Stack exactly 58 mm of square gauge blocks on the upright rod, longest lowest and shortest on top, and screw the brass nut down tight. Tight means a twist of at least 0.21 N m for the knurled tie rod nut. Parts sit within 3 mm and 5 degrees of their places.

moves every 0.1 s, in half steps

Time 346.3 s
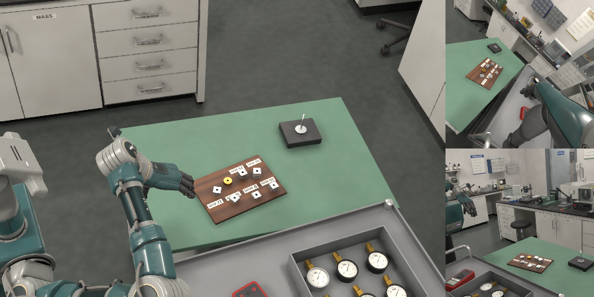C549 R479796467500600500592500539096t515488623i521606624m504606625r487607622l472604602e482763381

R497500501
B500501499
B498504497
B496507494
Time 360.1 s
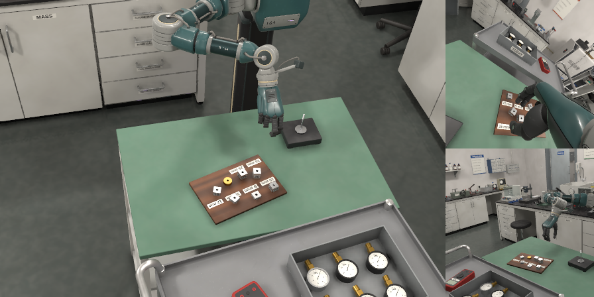C549 R553843570500600501518501402040t515520624i523574625m506575625r490541566l479539559e471794624

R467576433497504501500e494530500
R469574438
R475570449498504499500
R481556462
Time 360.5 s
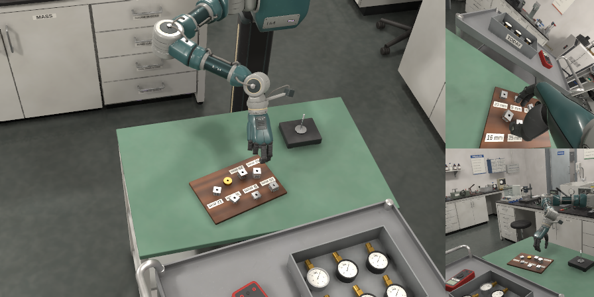C549 R546859557500600500515500401042t515518624i524575625m506575625r490540566l478539560e471801624

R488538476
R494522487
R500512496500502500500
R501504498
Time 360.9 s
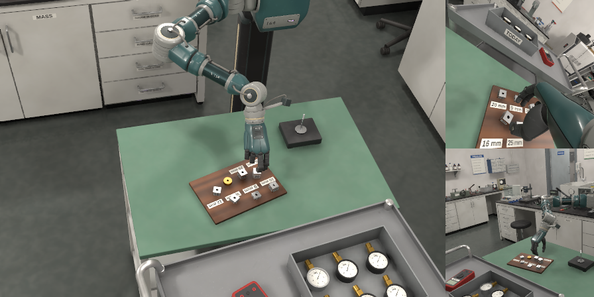C549 R544864554500600500515500401042t515518624i524575625m506575625r490540566l478539560e471804623

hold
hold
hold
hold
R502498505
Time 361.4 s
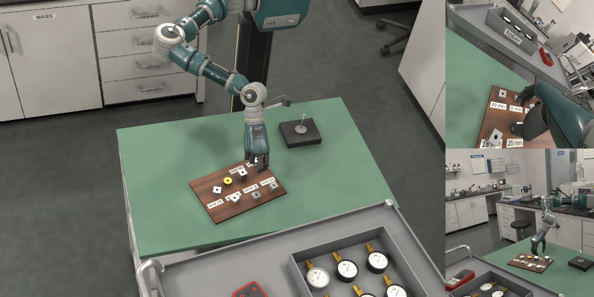C549 R544864554500600500515500401042t515518624i524575625m506575625r490540566l478539560e472804623

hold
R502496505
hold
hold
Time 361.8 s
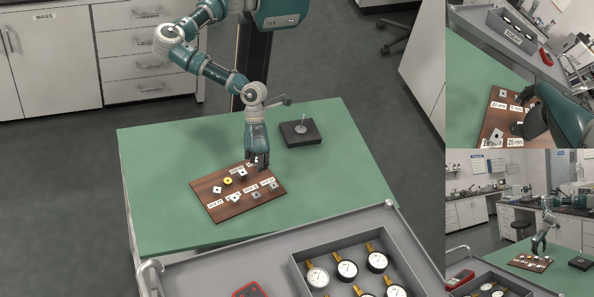C549 R545864554500600500515500401042t515518624i524575625m506575625r490540566l478539560e471804623

hold
R500500515500502500500
R501500530
R502502548500504500500
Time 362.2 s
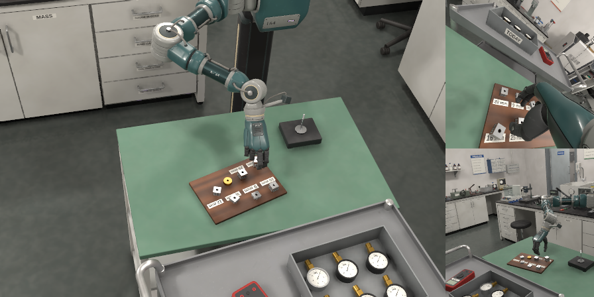C549 R544864558500600500513500401042t515518624i524575625m506575625r490540566l478539560e470804624

R502506555499506502500e487500510
R502506544499506502500e491496507
R503504529500504500500
R501504518
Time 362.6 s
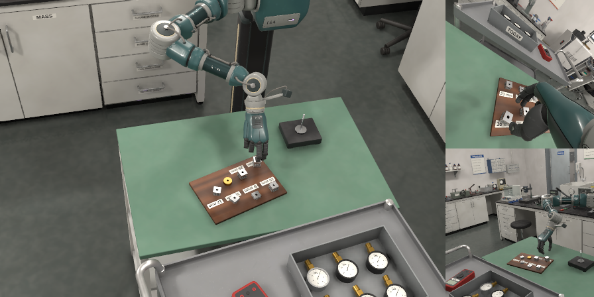C549 R545865566500600500510500400042t515518624i524575625m506575625r490540566l478539560e468804626

hold
hold
R503498503
hold
hold
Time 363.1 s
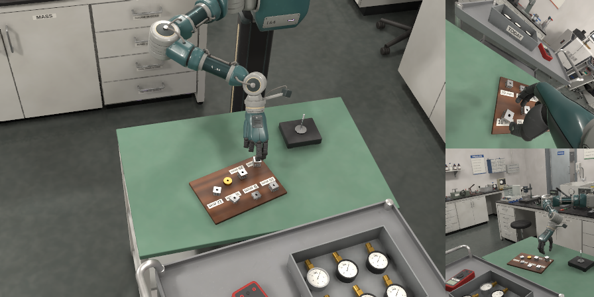C549 R545865567500600500510500400042t515518624i524575625m506575625r490540566l478539560e468804626

R503520503
R503544503
R503554503
R503546503
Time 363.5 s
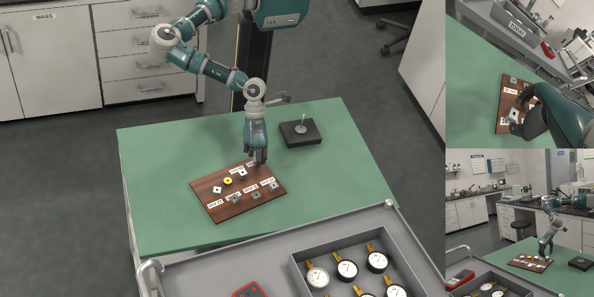C549 R545873567500600500510500400042t515518624i524575625m506575625r490540566l478539560e468807625

R503534503
R501522503
hold
R501502503
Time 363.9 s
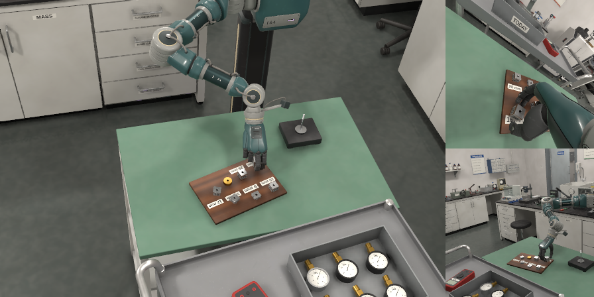C549 R545878567500600500510500400042t515518624i524575625m506575625r490540566l478539560e469810625

hold
hold
Rt500506500i500494500m500494500
R499498502t500512500i500489500m500489500
Rt500512500i500488500m500488500
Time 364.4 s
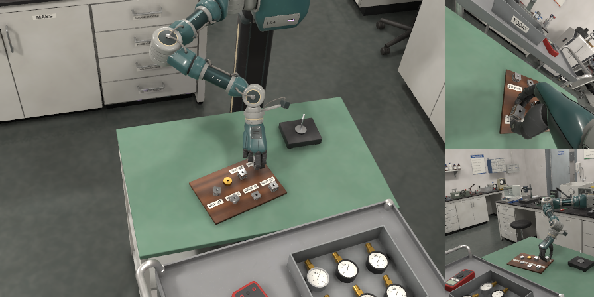C549 R545878567500600500510500400032t515523624i524570626m506570625r490540566l478539560e469810625

Rt500502500i500499500m500499500
Rt501506498i499497499m500497498r500500498l501500499
Rt501514496i499494498m499495497r500500497l501500497
Rt502522493i499488497m499488496r500500497
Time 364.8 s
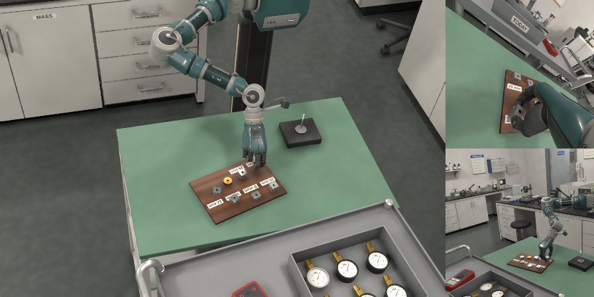C549 R545878567500600500510500400020t515530624i523565625m506565624r490540564l479539558e469810625

Rr500500497
Rm500490497r500500497l501500498
Rl501501498
Rr500500497l501501498
Rl500500498
Rr500501497l500500498
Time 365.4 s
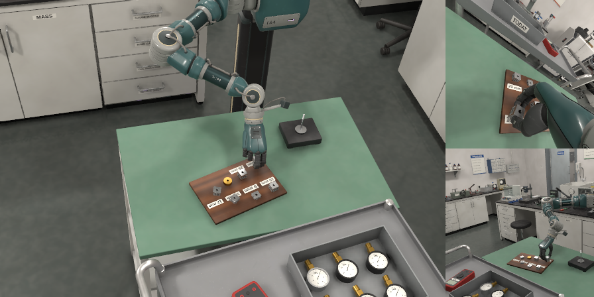C549 R545878567500600500510500400019t515530624i524564625m506564625r490540560l479540554e469810625

hold
Rr500501498l500501498
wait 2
R501486503r500501499l500501499
R503470503
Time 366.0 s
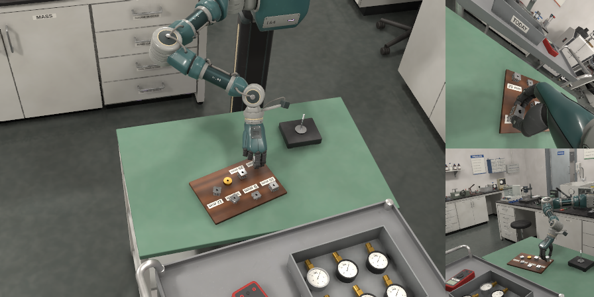C549 R545878567500600500510500400019t515530624i524564625m506564625r490541557l479541552e469809625

R505448504500498500500
R511432511500496500500r499501499
R530422527500496500500
R548424547500494500500e517462490
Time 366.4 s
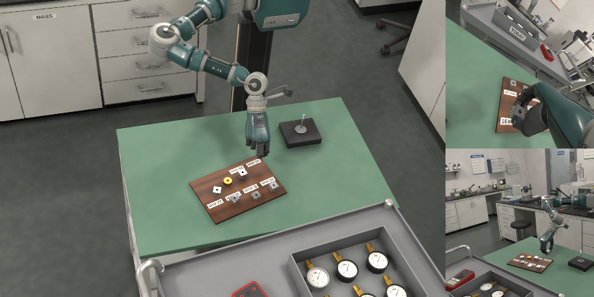C549 R548865569500600500512500401019t515531624i524564625m506564625r490542556l478542551e468805625

R566436561500492500500e526460483
R572448568501494503500
R577456572501494503500
R577460572500494500500
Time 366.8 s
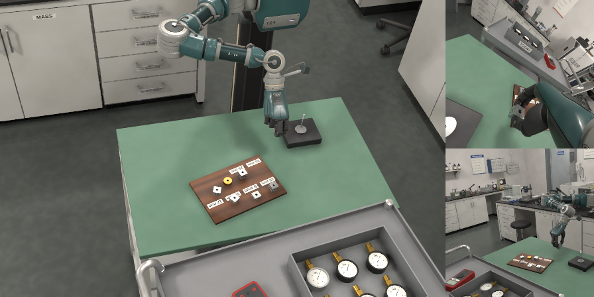C549 R562853583500600500517500401019t515531624i524564625m507564625r490542556l478542551e476798620

R578472575500494500500e560478470
R578482573500494500500e568478469
R570496567502494501500e565488472
R559506556502492501500e558494478
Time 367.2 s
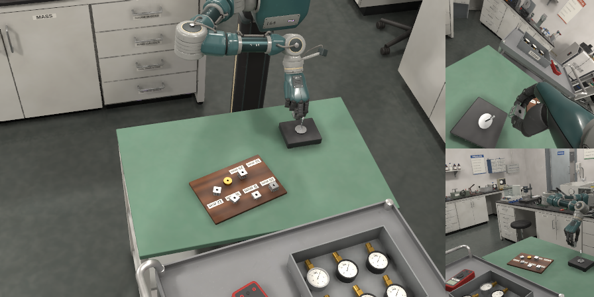C549 R576849596500600500520500402019t515531624i524564625m507564625r490542556l478542551e491794614

R542510541
R526510526500496500500
R514506514
R506504507
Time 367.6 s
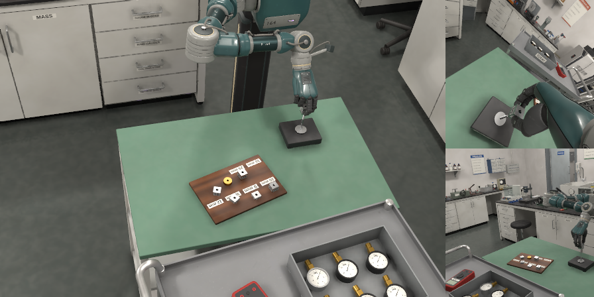C549 R584851603499600500524500403019t515531624i524564625m507564625r490542556l478542551e498794612

R503500503
hold
hold
R502502501
R501506498
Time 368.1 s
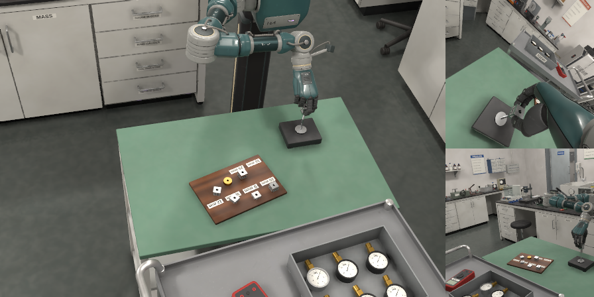C549 R585852603500600500524500403019t515531624i524564625m507564625r490542556l478542551e498794611

R500510500
R502510501
R501512503499500497500
R501512503
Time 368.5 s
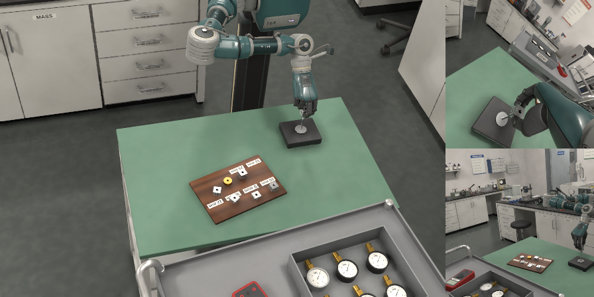C549 R585854603500600500524500403019t515531624i524564625m507564625r490542556l478542551e498796611

R501506503500500500500
hold
R503498503
hold
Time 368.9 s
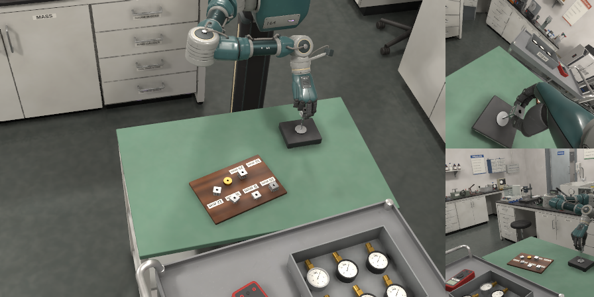C549 R585855603500600500524500403019t515531624i524564625m507564625r490542556l478542551e498797611

hold
hold
R501514503
R501532503
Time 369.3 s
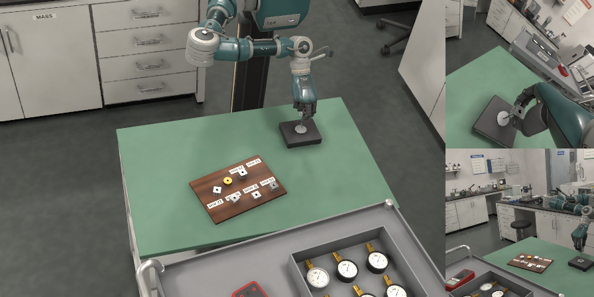C549 R584857603500600500524500403019t515531624i524564625m507564625r490542556l478542551e498797611

R501550503
R501558503
R503554503e503530497
R503544503e505522498
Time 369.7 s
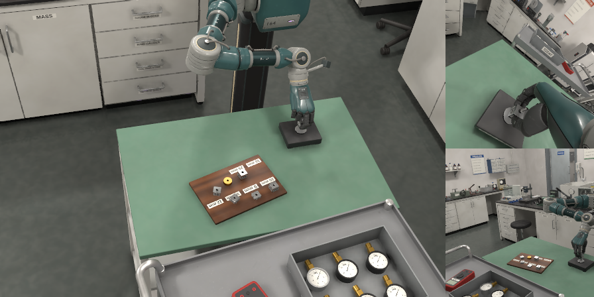C549 R585869603500600500524500403019t515530624i524564625m506564625r490542556l478542551e499804610

R503528503e501512498
R503516503
hold
hold
R501502503
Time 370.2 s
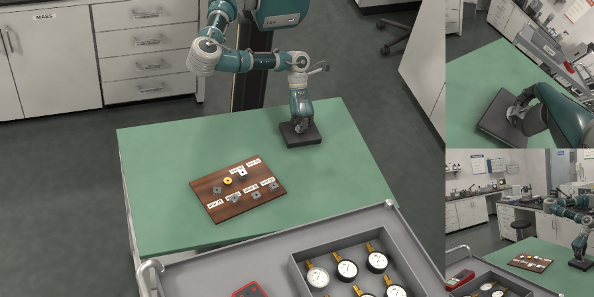C549 R585872603500600500524500403019t515530624i524564625m507564625r490543556l478542551e500806610

hold
Rt502514496i499492498m500493497r500501500
Rt501505499i499497499m500497499r500501500
R501502503500498500500t500499500i500501500m500501500r500499500
Rt500499500i500502500r500499500
R501498503500500500500t500499500i500502500m500502500
R501486503t500498500i500502500m500503500
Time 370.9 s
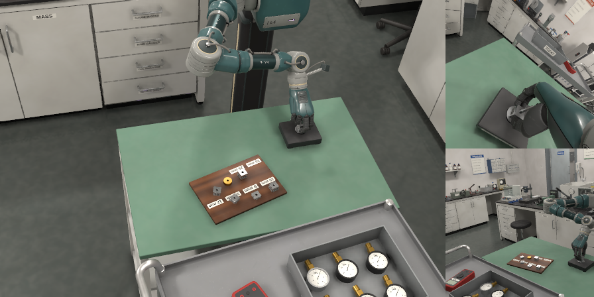C549 R585872603500600500525500403024t515528624i524566625m507566625r490542556l478542551e499806610

R501472503500502500500t500494500i500505500m500506500r500500501l500499501
R501450503500504500500t500491500i500508500m500508500r500498503l501498503
R498432499499506502500i500507500m500507500r500499506l501498505
R484418487499506502500i500505500e478452511
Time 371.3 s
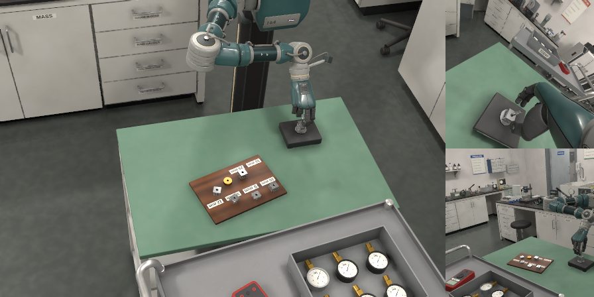C549 R584862603500600500522500402038t514520624i524573625m507574625r490540559l479540554e499801610

R466418471500508500500r500500503e458450520
R444444451500510500500r500500502l500500502
R429478435500510500500r500500502
R422500427502510501500r500500502l500500502
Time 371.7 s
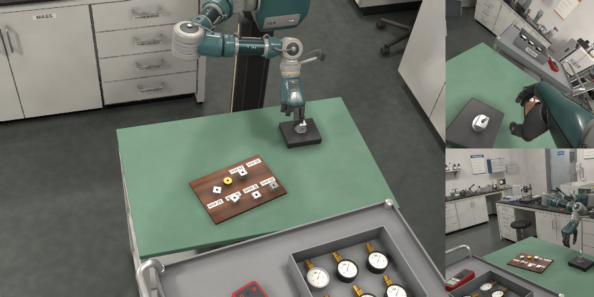C549 R571851591500600500515500401042t514519624i524575625m507575625r490540563l479539557e487795615

R420508427500510500500r500500502l500500502
R421516429500510500500r500500502e439512534
R421520429499510502500r500500502
R421522429497510501500
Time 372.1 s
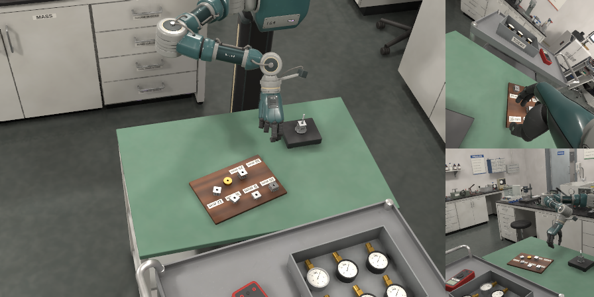C549 R554854575500600501508501400042t514519624i524575625m507575625r490540566l478539559e474798622

R421526429498510499500
R421526429498512499500
R423524430498512499500e475510520
R425526431499510502500
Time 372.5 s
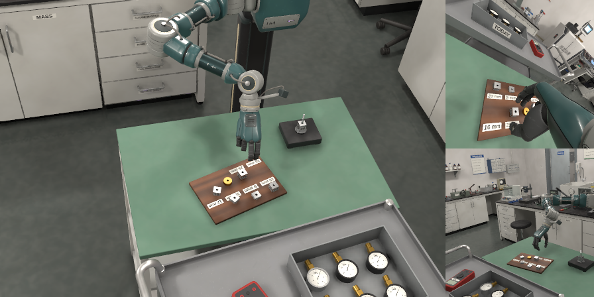C549 R537860560500600500500500400042t514519624i524575625m507575625r490540566l478539559e466802627

R423524430499510502500
R423526430500510500500
R422524432498510499500
R432522440498510499500e500506500
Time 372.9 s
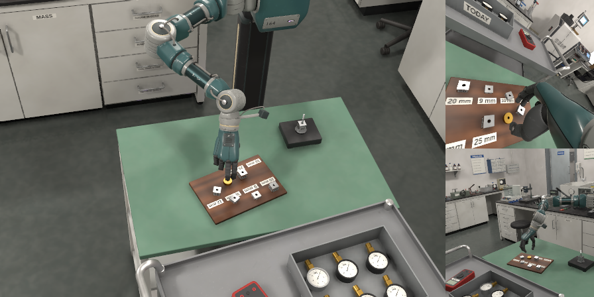C549 R522865546500600501494501400042t514519624i524575625m507575625r490540566l478539559e465805628

R444518452497510501500
R462512465497508501500
R476510479499506502500
R489504489498504499500
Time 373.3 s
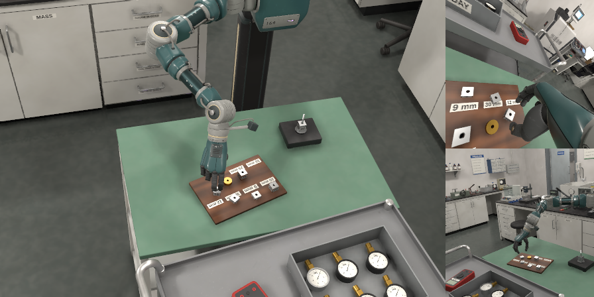C549 R512869537500600501487500401042t514519624i524575625m507575625r490540566l478539559e466806627

R497500497
R499498502
hold
hold
R501518503
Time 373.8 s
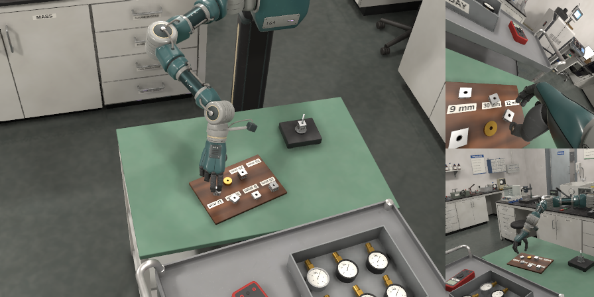C549 R512869537501600500487500401042t514519624i524575625m507575625r490540566l478539559e466806628

R501538503
R501546503
R504540501
R503530503
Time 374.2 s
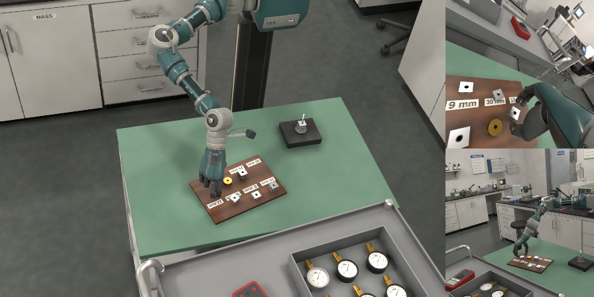C549 R512878537500600500487500401042t514519624i524575625m507575625r490540566l478539559e467809627

R503520503
hold
hold
hold
Rt501505500i500495500m500495500
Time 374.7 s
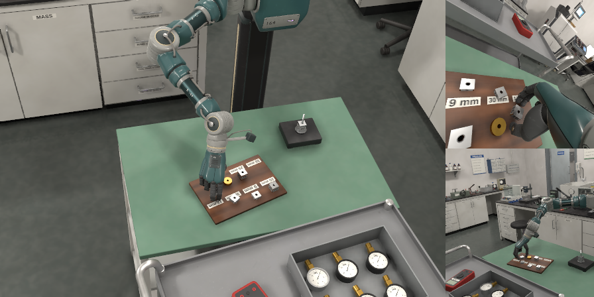C549 R512880537500600500487500401042t514519624i524575625m507575625r490540566l478539559e467810626

Rt501511500i500489500m500489500
R503498503t500511500i500488500m500488500
Rt500510500i500492500m500490500
Rt500504499i500498499m499498499r500500499
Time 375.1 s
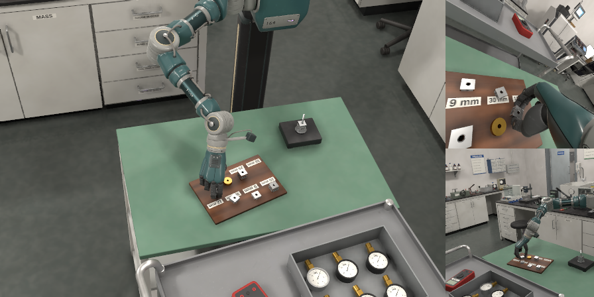C549 R512880537500600500487500401022t515528624i524565626m507565625r490540566l478539559e467810626

Rt501511497i499495498m499496498r500500497l501500498
R501500503t502519494i498491497m499492496
Rr500500497l501501497
Rt502519494i499489497m500490496r500500497
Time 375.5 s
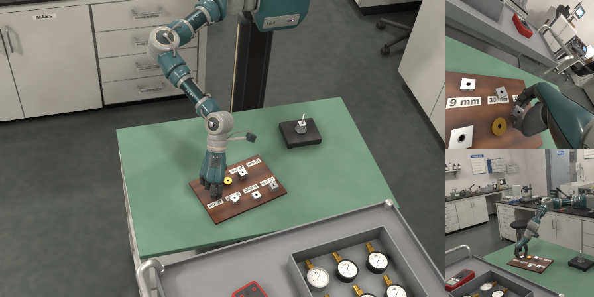C549 R512880537500600500487500401019t515530624i523564625m506564625r490540564l479539557e467810626

Rl501500498
R501496503r500500497l500500498
R501486503l500500498
R501470503
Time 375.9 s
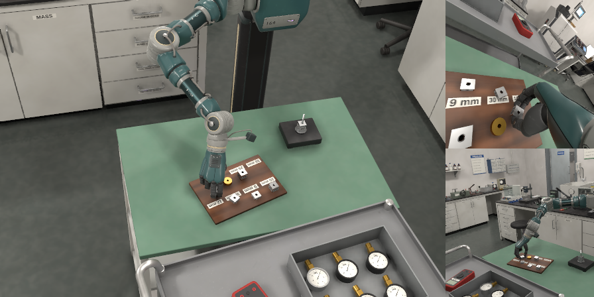C549 R512880537500600500487500401019t515530624i524564625m507564625r490540560l479540554e467810627

R504450506499498502500r500501497l500501498e496476500
R513436512502496501500
R532430528500492500500
R551436549500490500500r500501498l500501498
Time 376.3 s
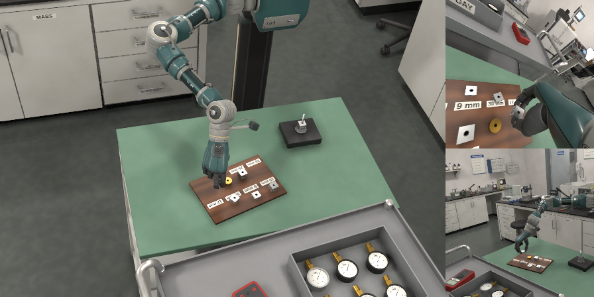C549 R515868540500600500490500400019t515530624i524564625m507564625r490541557l479541552e465805628

R567452564500490500500
R575470569502490501500
R579480571502490501500r499502499
R579480571500490500500e513488490
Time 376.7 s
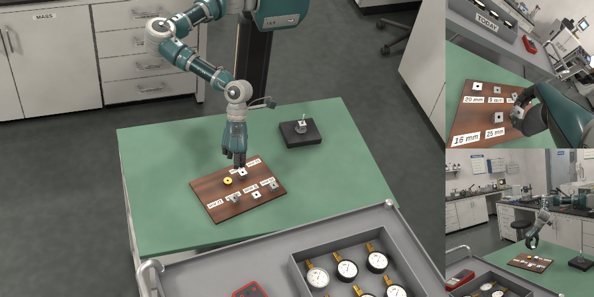C549 R530860553500600500497500400019t515530624i524564625m507564625r490542556l478542551e465803628

R577480572500490500500e513484490
R577480572502490501500e516486487
R578480573502490501500e525492480
R579478571500490500500e528488479
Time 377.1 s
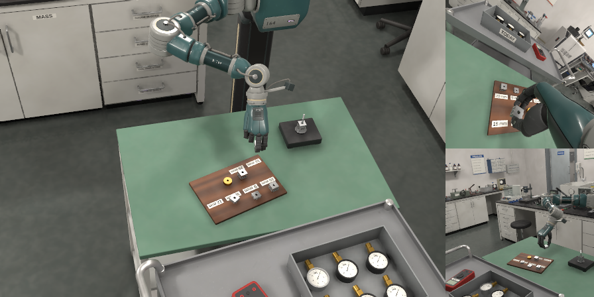C549 R546856568500600500504500400019t515530624i524564625m507564625r490543556l478542551e469800625

R578480573500488500500e533488477
R578480573502488501500e538486475
R578480573502490501500e551484471
R578484573500490500500e555486471
